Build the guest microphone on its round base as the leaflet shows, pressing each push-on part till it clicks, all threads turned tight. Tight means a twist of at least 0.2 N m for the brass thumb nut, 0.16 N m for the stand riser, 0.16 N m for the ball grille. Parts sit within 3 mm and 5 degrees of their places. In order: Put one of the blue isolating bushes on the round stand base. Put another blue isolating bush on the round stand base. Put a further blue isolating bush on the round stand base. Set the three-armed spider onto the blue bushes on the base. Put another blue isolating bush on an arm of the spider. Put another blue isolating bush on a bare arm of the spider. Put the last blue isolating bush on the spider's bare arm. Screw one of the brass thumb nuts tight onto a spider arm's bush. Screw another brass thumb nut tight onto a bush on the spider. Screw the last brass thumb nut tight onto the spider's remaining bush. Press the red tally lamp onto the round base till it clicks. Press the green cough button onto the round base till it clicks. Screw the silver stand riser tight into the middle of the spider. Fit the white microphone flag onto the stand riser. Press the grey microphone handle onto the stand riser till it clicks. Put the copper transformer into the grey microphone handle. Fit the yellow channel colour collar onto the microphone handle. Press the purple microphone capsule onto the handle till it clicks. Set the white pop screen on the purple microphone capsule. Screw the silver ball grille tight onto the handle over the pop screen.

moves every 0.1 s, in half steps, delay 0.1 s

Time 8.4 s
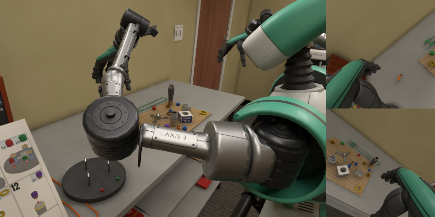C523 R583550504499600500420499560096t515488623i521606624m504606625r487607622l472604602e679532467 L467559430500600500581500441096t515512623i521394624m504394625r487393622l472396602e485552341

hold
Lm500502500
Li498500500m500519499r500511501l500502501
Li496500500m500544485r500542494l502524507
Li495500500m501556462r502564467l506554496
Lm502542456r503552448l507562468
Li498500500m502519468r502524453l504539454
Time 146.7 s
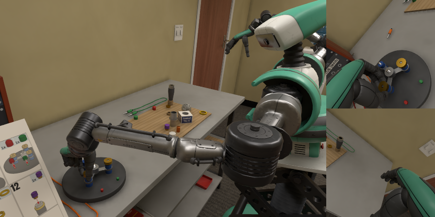C523 R608550566499600500418500557096t515488623i521606624m504606625r487607622l472604602e705532532 L456610377500600500554500416015t515470624i524438626m506442624r490457556l478458551e548559338

L504498502500516500500
L504498502498518500500
L504498504498518500500
L504498504500518500500
L504498502500518500500
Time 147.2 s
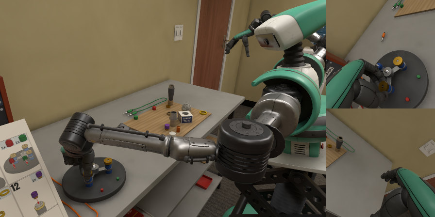C523 R608550566499600500418500557096t515488623i521606624m504606625r487607622l472604602e705532532 L456610377499600500542500409015t515470624i524438626m506443624r490457556l478458551e545559340

L504498502498518500500m500510495
L504498502498518498500
L504498502500518498500
L502498500500500500500
hold
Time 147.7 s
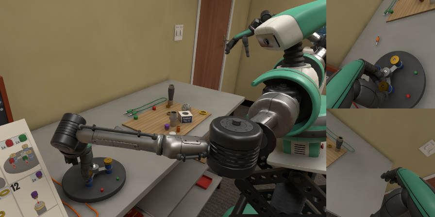C523 R608550566499600500418500557096t515488623i521606624m504606625r487607622l472604602e705532532 L456610378500600501529501404015t515470624i524438626m506443624r490457556l478458551e542559343

hold
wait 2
Lt500472489i497519493m499509496
L502500500t499487496i498509497m500504498
Lt500501500i499500500m501500500
L502498502i499499500m500499500
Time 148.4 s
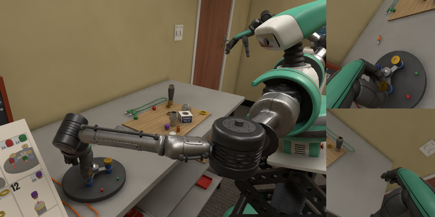C523 R608550566499600500418500557096t515488623i521606624m504606625r487607622l472604602e705532532 L456610377499600501533501406016t515471624i524438626m506442625r490457556l478458551e543559342

Lt500501500i500498500m500498500
L502494500t499501500i500498500m500498500
L502480500t499503500i500496500m500496500
L502466504t500509500i500492500m500487500r500500503l500501501
L512458527t500513500i500487500m500482500r500501504l501502505
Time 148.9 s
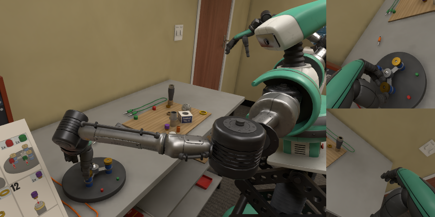C523 R608550566499600500418500557096t515488623i521606624m504606625r487607622l472604602e705532532 L456607378499600500532501405024t515474624i524434626m506438625r490457556l478458551e543559342

L522458557500498500500t500509500m500486500r500502507l500501504
L531470584500496500500t500504500i500494499l500501503
L534484598500492500500r500499503l500500502
L538496604500490500500r500500502
L538498604500490500500r500500502l501500502
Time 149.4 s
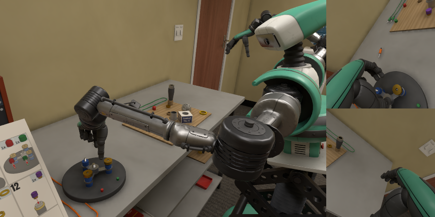C523 R608550566499600500418500557096t515488623i521606624m504606625r487607622l472604602e705532532 L462600396499600500536500407048t515485624i524422625m506422625r490459563l478460556e545558341

L538500604500490500500r500501502
L539502606502490500500l500500502
L539502606502488500500
L538502604500486500500
L538504604500486500500
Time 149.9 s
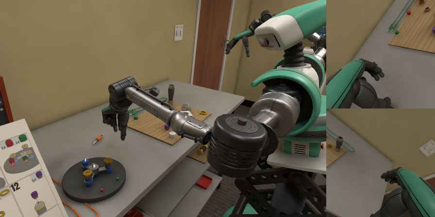C523 R608550566499600500418500557096t515488623i521606624m504606625r487607622l472604602e705532532 L473600423499600500545500411048t515484624i524422625m506422625r490459566l478460559e542558342

L538504604500486500500l501501501
L536504604502486500500e457496545
L538504604502486498500
L538504604500486500500
L538506604500486500500
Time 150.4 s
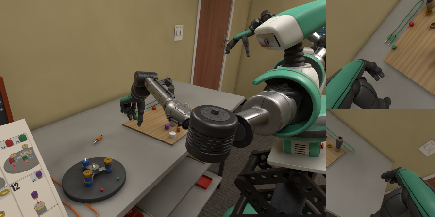C523 R608550566499600500418499557096t515488623i521606624m504606625r487607622l472604602e705532532 L483601450500600499556500417048t515484624i524422625m506422625r490460566l479461560e532558352

L538504604500484500500
L538506604500484500500e457496581
L540506604500486500500e461494585
L538506604502486500500e466496592
L538506604502486500500e472498596
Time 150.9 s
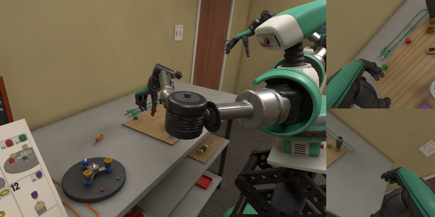C523 R608550566499600500418499557096t515488623i521606624m504606625r487607622l472604602e705531532 L493603478500600499566499425048t515484624i524422625m506422625r490460566l479461560e521558373

L538506604500486500500
L540506602500486500500
L540508602500488500500
L540508602500488500500e503498610
L538508604502488500500e513496609
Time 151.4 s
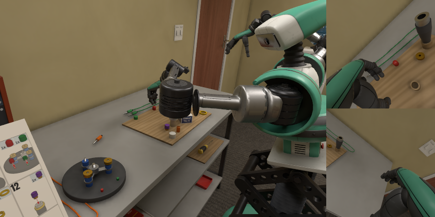C523 R608550566499600500418499557096t515488623i521606624m504606625r487607622l472604602e705532532 L503605505500600499575499434048t515484624i524422625m506422625r490460566l479461560e516558400

L538508604502490502500e521500609
L538510600500490502500e528504604
L538518592500492500500e534508598
L531520578502494500500e535510580
L519526547e523512545
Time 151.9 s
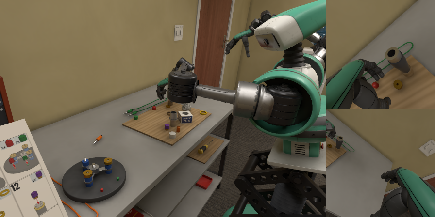C523 R608550566499600500418500557096t515488623i521606624m504606625r487607622l472604602e705532532 L513608530501600499581499441048t515484624i524422625m506422625r490460566l479461560e523558428

L507528516
L500520500
hold
hold
hold
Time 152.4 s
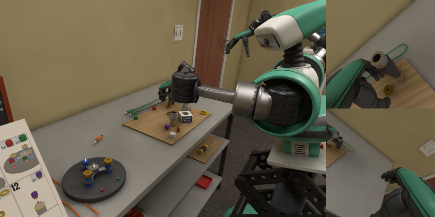C523 R608550566499600500418500557096t515488623i521606624m504606625r487607622l472604602e705532532 L514613534500600500581500441048t515484624i524422625m506422625r490460566l479461560e526561435

L502514500t500497500i500502500m500503500
L502528498t500495500i500505500m500505500
L502532498
L502526498t500496500i500504500m500505500
L502516500t500496500i500504500m500505500
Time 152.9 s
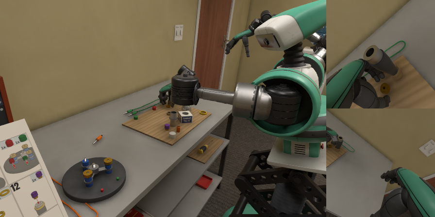C523 R608550566499600500418500557096t515488623i521606624m504606625r487607622l472604602e705532532 L515618534500600500581500441039t515480624i524426625m506426625r490460566l479461560e526563434

L500506500i500504500m500505500
Lt500496500i500504500m500505500
Lt500496500i500504500m500505500
Lt500496500i500504500m500505500
Lt500496500i500504500m500505500
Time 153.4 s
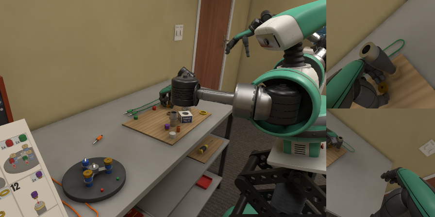C523 R608550566499600500418500557096t515488623i521606624m504606625r487607622l472604602e705532532 L515620534500600500581500441027t515475624i524432625m506434625r490460566l479461560e526564434

Lt500496500i500504500m500505500
Lt500496500i500504500m500505500
Lt500501500i500504500m500499500
Li500504501m500499500
Lt500497499i499500500m500502499
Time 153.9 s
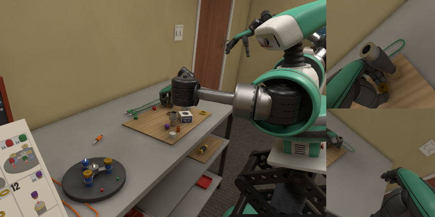C523 R608550566499600500418500557096t515488623i521606624m504606625r487607622l472604602e705532532 L515620534500600500581500441021t515474625i524438625m506437626r490460566l479461560e526564434

Lt501491498i499501499m500505498l500500499
L500496498t501490498r500500497l500500497
L500484496t500492499m500504499
L495470490i500503499r500500497
L482468461t500492498i500504499m500505498r500500497l501499497
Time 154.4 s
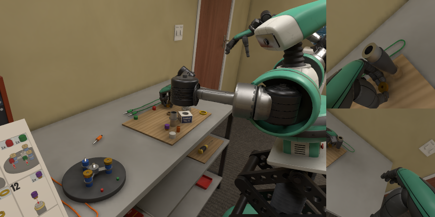C523 R608550566499600500418500557096t515488623i521606624m504606625r487607622l472604602e705532532 L515618534500600500581500441019t515472624i523437625m507438626r490460563l479461557e526564434

L468474428500498500500t500491498e468482430
L456482407500496500500i499504499m499506498r500500497e467484412
L454486401500494500500t500489497i499505499r500500497l500499498e472488408
L456488401498490500500t500488497m499506498l500500498e478492409
L456490401498484498500r500499497l500500498e485494413
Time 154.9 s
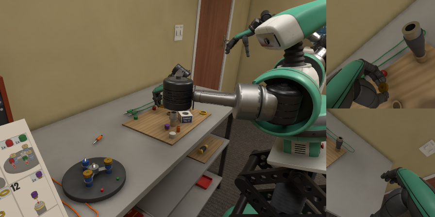C523 R608550566499600500418499557096t515488623i521606624m504606625r487607622l472604602e706531532 L505612514500600500583501444018t515471624i524437625m506439626r490460559l479460554e519560417

L454488403498480498500m500507497l500499498e491494416
L454486403500476500500e497494420
L456488403500474500500e501494422
L456490401498474500500r499499499l500499499e505494424
L454490401498474500500e509496425
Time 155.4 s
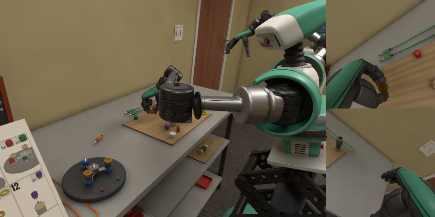C523 R608550566499600500418499557096t515488623i521606624m504606625r487607622l472604602e705532532 L493609488500600500592500462018t515471624i524438625m506439625r490459557l478459551e516559395

L454486403498472500500e512496431
L454486403500470500500e514496437
L454488403500470500500e518496437
L454486403498470500500e520496441
L454484403498470500500e523496443
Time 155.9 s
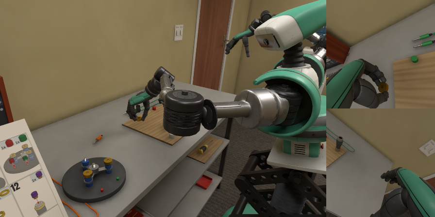C523 R608550566499600500418500557096t515488623i521606624m504606625r487607622l472604602e705532532 L481606462500600500599500487018t515471624i524438625m506439625r490458556l478458551e520558376

L456486403500470500500e523498449
L454486403500470500500e525498448
L454486403498472500500
L454486403498472500500
L454484403500474500500
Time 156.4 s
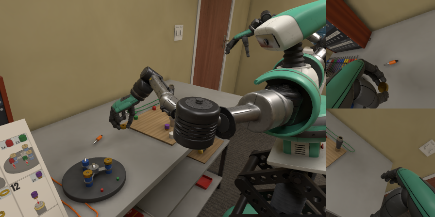C523 R608550566499600500418500557096t515488623i521606624m504606625r487607622l472604602e705532532 L469603437500600500599500513018t515471624i524438625m506439625r490458556l478458551e526557362

L454484403500476500500
L456484403498478500500
L456484403498478500500
L454486403500482500500
L456488405500488500500
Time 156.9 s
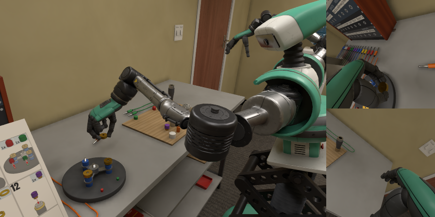C523 R608550566499600500418499557096t515488623i521606624m504606625r487607622l472604602e705532532 L457599412500600500594500534018t515471624i524438625m506439625r490458556l478458551e532558353

L459494412
L465504426
L479518455
L493524484
L500518498
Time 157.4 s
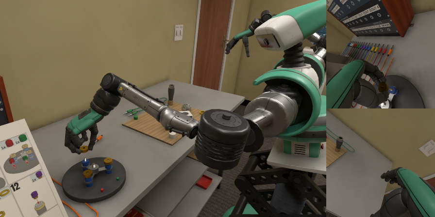C523 R608550566499600500418499557096t515488623i521606624m504606625r487607622l472604602e705532532 L449601394501600500593499537018t515471624i524438625m506439625r490458556l478458551e537558348

L502506500500498502500
hold
hold
L500500502
L498504504
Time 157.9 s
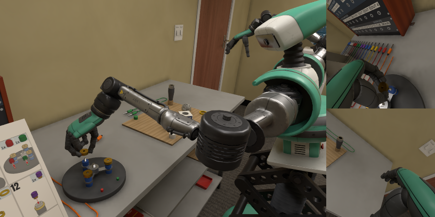C523 R608550566499600500418499557096t515488623i521606624m504606625r487607622l472604602e705532532 L449602394500600500593500538018t515471624i524438625m506439625r490458556l478458551e537559347

L498508506
L500510504
L500510502
L500510500
L500512500
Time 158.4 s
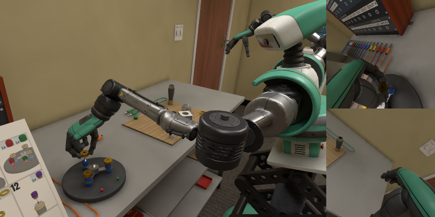C523 R608550566499600500418500557096t515488623i521606624m504606625r487607622l472604602e705532532 L448604395500600500593500538018t515471624i524438625m506439625r490458556l478458551e537559348

L502512498
L500510498
L500498500
L500498500t500489497i499506498m500506498r500499500
hold
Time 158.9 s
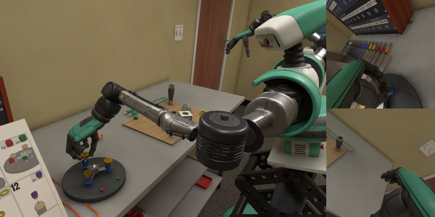C523 R609550566499600500418499557096t515488623i521606624m504606625r487607622l472604602e705532532 L449606395500600500593500538018t515471624i524438625m506439625r490458556l478458551e536559348

hold
hold
hold
L500496500
L500492500
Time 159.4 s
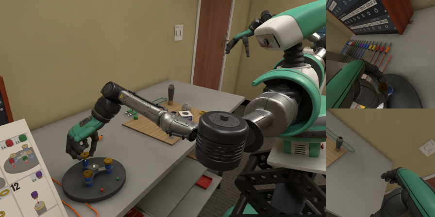C523 R608550566499600500418500557096t515488623i521606624m504606625r487607622l472604602e705532532 L448606395500600500593500538018t515472624i524438625m506439625r490457556l478458551e537559348

hold
hold
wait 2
L502500498
L502502496
L500502496
